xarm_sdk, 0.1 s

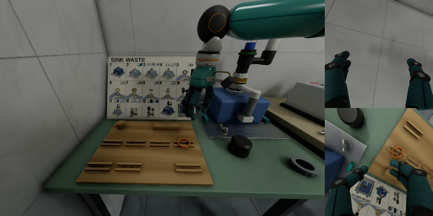R 413 -293 97, 0 0 -100, -12 99 0, 49, tips 0 -34 145, 12 32 147, -12 33 147. L 357 34 901, 91 40 -10, 0 -23 -97, 126, tips 0 75 145, 12 -74 147, -12 -74 147. Base. Head -27 29. Camera 186 -42 283, 78 -40 -48, -46 -89 0
right.set_servo_cartesian([413.2, -293.4, 96.9, -179.9, -0.1, -173.0])
right.set_gripper_position(330)
right.move_thumb(0.0, -33.6, 145.4)
right.move_index(11.5, 32.3, 146.9)
right.move_middle(-11.5, 32.6, 146.8)
left.set_servo_cartesian([356.9, 34.2, 901.4, -95.6, -11.8, -65.3])
left.set_gripper_position(850)
left.move_thumb(0.0, 75.1, 145.4)
left.move_index(11.5, -74.1, 146.5)
left.move_middle(-11.5, -74.1, 146.5)
base.move(0.0, 0.0, 0.0)
head.move(-27.2, 28.5)

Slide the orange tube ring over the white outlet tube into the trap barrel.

right.set_servo_cartesian([400.5, -261.3, 67.9, -179.9, 0.0, -157.5])
right.set_gripper_position(329)
right.move_thumb(0.0, -33.3, 145.4)
right.move_index(11.5, 32.4, 146.8)
right.move_middle(-11.5, 32.8, 146.7)
left.set_servo_cartesian([356.9, 34.1, 901.4, -95.6, -11.8, -65.3])
base.move(-0.2, -0.1, 0.0)
